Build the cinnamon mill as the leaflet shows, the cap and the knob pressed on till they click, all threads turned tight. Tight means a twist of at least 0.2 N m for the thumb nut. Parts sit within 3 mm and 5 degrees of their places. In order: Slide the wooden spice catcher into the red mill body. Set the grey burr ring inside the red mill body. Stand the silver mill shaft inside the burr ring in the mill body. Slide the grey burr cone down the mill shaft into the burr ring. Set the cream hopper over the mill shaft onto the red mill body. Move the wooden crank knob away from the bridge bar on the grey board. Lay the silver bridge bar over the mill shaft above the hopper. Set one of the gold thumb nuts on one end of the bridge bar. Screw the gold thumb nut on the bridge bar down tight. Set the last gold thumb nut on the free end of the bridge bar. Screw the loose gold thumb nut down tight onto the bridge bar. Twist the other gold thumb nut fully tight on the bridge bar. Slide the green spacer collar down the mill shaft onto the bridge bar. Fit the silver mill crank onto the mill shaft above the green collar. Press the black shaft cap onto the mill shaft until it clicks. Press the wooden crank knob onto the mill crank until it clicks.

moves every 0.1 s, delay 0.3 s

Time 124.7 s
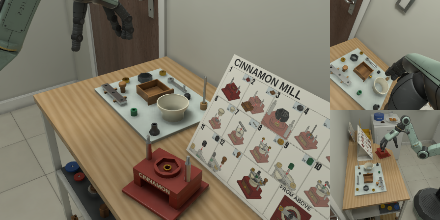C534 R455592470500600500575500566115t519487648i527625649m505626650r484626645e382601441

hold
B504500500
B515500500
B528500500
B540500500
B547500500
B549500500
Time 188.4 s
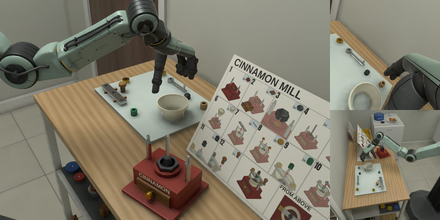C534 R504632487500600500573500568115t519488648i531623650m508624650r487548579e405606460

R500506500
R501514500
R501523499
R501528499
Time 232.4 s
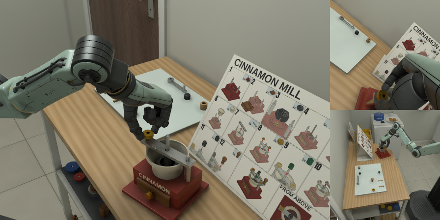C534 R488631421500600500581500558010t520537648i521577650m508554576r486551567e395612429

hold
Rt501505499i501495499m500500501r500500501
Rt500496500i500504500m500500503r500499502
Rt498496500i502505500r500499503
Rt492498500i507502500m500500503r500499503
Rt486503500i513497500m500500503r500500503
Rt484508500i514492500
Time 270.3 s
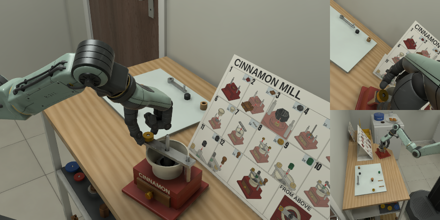C534 R488633421500600500581500558013t510534648i531579650m508554583r486550575e394613429

Rt509511499i494490497
Rt509506500i495494498
Rt510506499i495494498
Rt511506499i494494498
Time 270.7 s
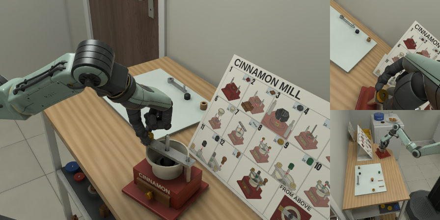C534 R488633421500600500581500558000t503543648i537569649m508554583r486550575e394613429

Rt513506498i494494497
Rt513507498i493494497
Rt513509497i493493497
Rt512510497i494491497
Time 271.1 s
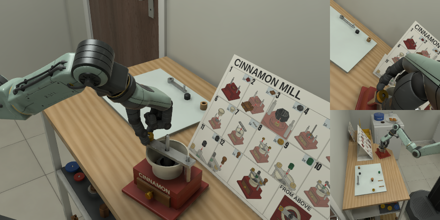C534 R488633421500600500581500558002t506542648i533572650m508554583r486550575e394613429

Rt510512496i496490497
Rt508512496
Rt502498499i498502500
Rt501495500i499505500
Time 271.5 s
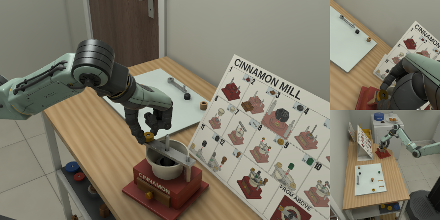C534 R488633421500600500581500558009t517537649i524577650m508554583r486550575e394613429

Rt499496500i501504500
Rt492498500i507502500
Rt485503500i514497500
Rt483508500i516492500
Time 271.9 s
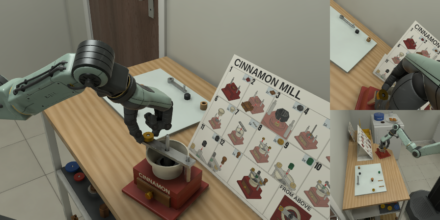C534 R488633421500600500581500558013t521535648i520579650m508554583r486550575e394613429

Rt488509500i510491500
Rt498510500i502491499
Rt506511499i496490497
Rt510511499i494489497
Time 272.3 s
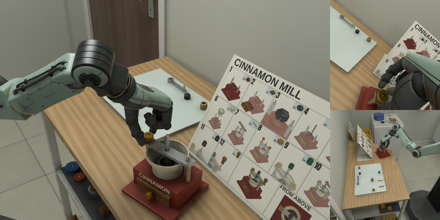C534 R488633421500600500581500558011t506536649i535578650m508554583r486550575e394613429

Rt510507499i495493498
Rt510506499i495494498
Rt511506498i495494497
Rt512507498i494494497
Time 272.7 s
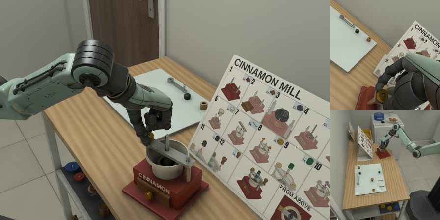C534 R488633421500600500581500558000t504544649i536569649m508554583r486550575e394613429

Rt512508498i493494497
Rt513508497i493493497
Rt512510497i493492497
Rt511511496i495491497
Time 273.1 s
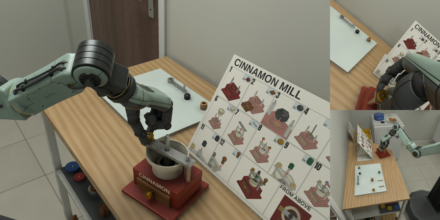C534 R488633421500600500581500558004t508540648i532572650m508554583r486550575e394613429

Rt509512496
Rt503499499i498502500
Rt502496500i499504500
Rt501496500i499505500
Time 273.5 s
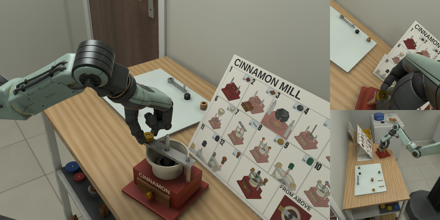C534 R488633421500600500581500558009t518537649i522576650m508554583r486550575e394613429

Rt495497500i504503500
Rt487501500i511499500
Rt483506500i516493500
Rt485509500i514491500
